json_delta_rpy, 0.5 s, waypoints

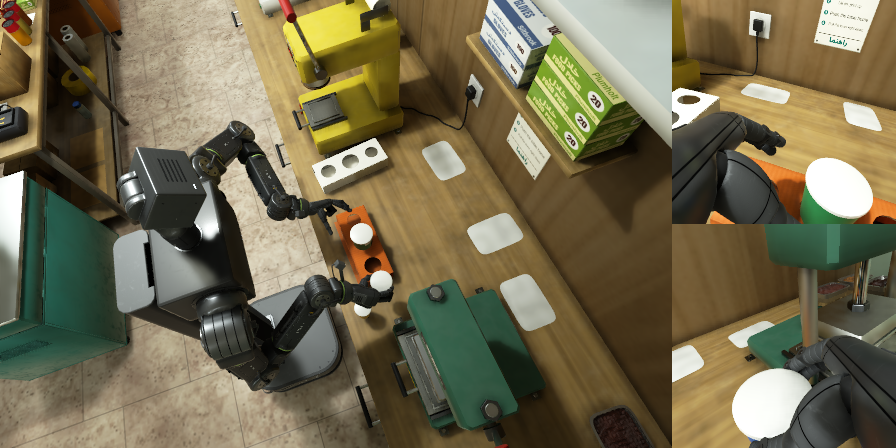R 440 -146 173, 61 40 -68, 55 -83 1, 53, tips 13 7 105, 19 73 106, 5 72 105, -8 35 47, -18 35 43. L 397 100 153, 43 -63 -64, -83 -56 0, 81, tips 12 10 103, 20 -88 105, 5 -89 105, -8 -34 55, -18 -33 49. Base. Camera 340 -456 1257, 3 45 -89, 94 -32 -12

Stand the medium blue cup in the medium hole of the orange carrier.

{"right": {"position": {"x": 9.7, "y": 98.5, "z": -26.8}, "rotation": {"roll": 0.2, "pitch": 0.3, "yaw": 24.6}, "grip": 0.47, "thumb": {"thumb_x": 0.5, "thumb_y": 15.7, "thumb_z": -1.2}, "index": {"index_x": 0.1, "index_y": -8.4, "index_z": -0.1}, "middle": {"middle_x": 0.0, "middle_y": -7.4, "middle_z": -0.9}, "ring": {"ring_x": -0.1, "ring_y": -0.7, "ring_z": 0.7}, "little": {"little_x": 0.2, "little_y": 0.0, "little_z": 0.0}}, "left": {"position": {"x": 0.1, "y": 0.2, "z": 0.2}, "thumb": {"thumb_x": 0.0, "thumb_y": 0.2, "thumb_z": 0.2}, "index": {"index_x": 0.9, "index_y": -1.2, "index_z": -0.1}, "middle": {"middle_x": -0.1, "middle_y": -0.2, "middle_z": 0.0}, "ring": {"ring_x": -0.1, "ring_y": -0.8, "ring_z": 0.2}, "little": {"little_x": 0.2, "little_y": 0.0, "little_z": 0.1}}, "base": {"forward": -0.1, "left": -0.2, "turn_left": 0.0}}
